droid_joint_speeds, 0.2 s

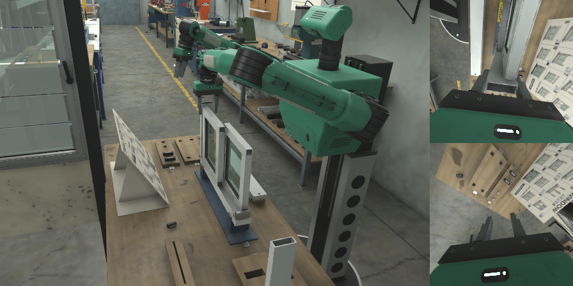R joints 110 78 -83 110 -84 101 -108, 509 -465 1189, 25 1 -97, 63 76 17, 40. L joints 114 -9 -98 86 115 -81 1, 446 -203 1104, 0 0 -100, 100 0 0, 56. Torso joints 644. Base. Camera 800 1012 1577, -27 -86 -44, -96 29 2

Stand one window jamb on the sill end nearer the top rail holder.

[0.00, 0.00, 0.00, 0.00, 0.00, 0.01, 0.00, 0.63, 0.00, -0.02, -0.08, 0.02, 0.02, 0.09, 0.02, 0.58, -0.002, 0.000, 0.000, 0.00]
